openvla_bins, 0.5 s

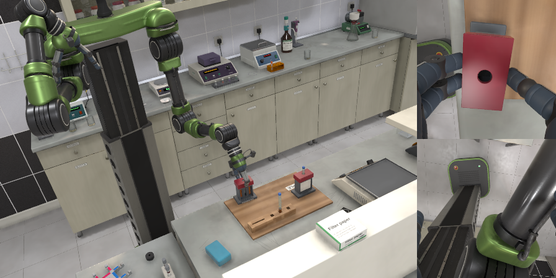R -459 -235 1218, 17 87 47, -78 41 -47, 126, tips 0 -75 146, 12 74 147, -12 74 147. L 154 185 1531, 25 79 56, 34 47 -81, 37, tips 0 26 144, 12 -28 146, -12 -28 146. Base. Camera 1995, -13 -85 -51

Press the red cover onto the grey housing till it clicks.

128 128 128 128 128 128 255 128 128 128 128 128 128 128 128 128 129 135 132 127 129 130 44 128 128 128 128 128 128 128 128 128 128 128 128
